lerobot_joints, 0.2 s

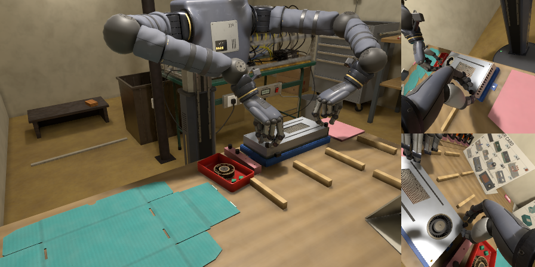R joints 97 47 -118 119 47 -50 71, 507 -135 78, -1 0 -100, 94 35 -1, 20, tips 15 29 124, 24 64 125, 7 64 125, -10 41 64, -22 40 58. L joints 86 34 -101 78 127 -72 -88, 515 118 79, 0 0 -100, 52 85 0, 20, tips 15 -29 125, 24 -65 126, 6 -64 125, -10 -41 64, -22 -40 57. Torso joints 719. Base. Camera 1061 -686 468, -78 46 -43, 53 85 -4
{"right_j1.pos": 97.5, "right_j2.pos": 46.5, "right_j3.pos": -117.5, "right_j4.pos": 118.6, "right_j5.pos": 46.6, "right_j6.pos": -49.9, "right_j7.pos": 71.1, "right_grip.pos": 21, "right_thumb_x.pos": 14.8, "right_thumb_y.pos": 29.0, "right_thumb_z.pos": 124.3, "right_index_x.pos": 23.5, "right_index_y.pos": 64.0, "right_index_z.pos": 125.3, "right_middle_x.pos": 6.6, "right_middle_y.pos": 64.4, "right_middle_z.pos": 125.2, "right_ring_x.pos": -10.0, "right_ring_y.pos": 40.8, "right_ring_z.pos": 64.3, "right_little_x.pos": -21.9, "right_little_y.pos": 39.6, "right_little_z.pos": 57.5, "left_j1.pos": 86.0, "left_j2.pos": 34.5, "left_j3.pos": -100.6, "left_j4.pos": 78.3, "left_j5.pos": 127.3, "left_j6.pos": -71.7, "left_j7.pos": -87.8, "left_grip.pos": 21, "left_thumb_x.pos": 15.2, "left_thumb_y.pos": -29.0, "left_thumb_z.pos": 124.9, "left_index_x.pos": 23.7, "left_index_y.pos": -64.5, "left_index_z.pos": 125.7, "left_middle_x.pos": 5.7, "left_middle_y.pos": -64.3, "left_middle_z.pos": 125.3, "left_ring_x.pos": -9.8, "left_ring_y.pos": -40.9, "left_ring_z.pos": 63.7, "left_little_x.pos": -21.9, "left_little_y.pos": -39.8, "left_little_z.pos": 57.0, "t1.pos": 719.0, "forward.pos": 0.0, "left.pos": 0.0, "turn_left.pos": 0.0}

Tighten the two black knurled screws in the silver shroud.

{"right_j1.pos": 103.7, "right_j2.pos": 47.1, "right_j3.pos": -125.3, "right_j4.pos": 114.5, "right_j5.pos": 60.2, "right_j6.pos": -32.5, "right_j7.pos": 45.5, "right_grip.pos": 21, "right_thumb_x.pos": 14.6, "right_thumb_y.pos": 29.1, "right_thumb_z.pos": 124.3, "right_index_x.pos": 23.5, "right_index_y.pos": 63.9, "right_index_z.pos": 125.3, "right_middle_x.pos": 6.1, "right_middle_y.pos": 65.1, "right_middle_z.pos": 125.2, "right_ring_x.pos": -10.0, "right_ring_y.pos": 40.5, "right_ring_z.pos": 65.9, "right_little_x.pos": -20.9, "right_little_y.pos": 39.6, "right_little_z.pos": 59.5, "left_j1.pos": 87.9, "left_j2.pos": 40.3, "left_j3.pos": -103.6, "left_j4.pos": 86.8, "left_j5.pos": 125.5, "left_j6.pos": -57.6, "left_j7.pos": -71.1, "left_grip.pos": 21, "left_thumb_x.pos": 15.2, "left_thumb_y.pos": -29.1, "left_thumb_z.pos": 124.9, "left_index_x.pos": 23.7, "left_index_y.pos": -64.6, "left_index_z.pos": 125.6, "left_middle_x.pos": 6.7, "left_middle_y.pos": -64.3, "left_middle_z.pos": 125.2, "left_ring_x.pos": -9.8, "left_ring_y.pos": -40.6, "left_ring_z.pos": 65.3, "left_little_x.pos": -20.9, "left_little_y.pos": -38.9, "left_little_z.pos": 59.8, "t1.pos": 718.0, "forward.pos": 0.0, "left.pos": 0.0, "turn_left.pos": 0.0}
